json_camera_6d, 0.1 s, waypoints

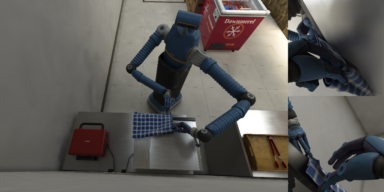R 204 119 1196, -20 88 -43, -1 -44 -90, 41, tips 14 14 144, 23 69 143, 6 69 142, -11 70 137. L 203 264 1022, -93 26 25, -4 59 -80, 0, tips 15 -38 144, 23 -51 142, 1 -43 141, -10 -35 58. Camera 2267, 0 -48 -88
{"right": {"position": [0.204, 0.119, 1.196], "rotation": [0.980, 0.175, -0.098, -0.010, -0.444, -0.896], "gripper": 0.041, "thumb": [0.014, 0.014, 0.144], "index": [0.023, 0.069, 0.143], "middle": [0.006, 0.069, 0.142], "ring": [-0.011, 0.070, 0.137]}, "left": {"position": [0.203, 0.264, 1.022], "rotation": [0.357, 0.761, 0.541, -0.044, 0.593, -0.804], "gripper": 0.000, "thumb": [0.015, -0.038, 0.144], "index": [0.023, -0.051, 0.142], "middle": [0.001, -0.043, 0.141], "ring": [-0.010, -0.035, 0.058]}}

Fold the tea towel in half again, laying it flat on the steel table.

{"right": {"position": [0.211, 0.127, 1.201], "rotation": [0.980, 0.175, -0.099, 0.028, -0.605, -0.796], "gripper": 0.029, "thumb": [0.014, 0.019, 0.144], "index": [0.023, 0.063, 0.143], "middle": [0.006, 0.062, 0.142], "ring": [-0.011, 0.065, 0.137]}, "left": {"position": [0.203, 0.264, 1.022], "rotation": [0.356, 0.763, 0.540, -0.045, 0.591, -0.806], "gripper": 0.001, "thumb": [0.017, -0.068, 0.137], "index": [0.020, -0.036, 0.135], "middle": [0.005, -0.031, 0.133], "ring": [-0.010, -0.035, 0.058]}}
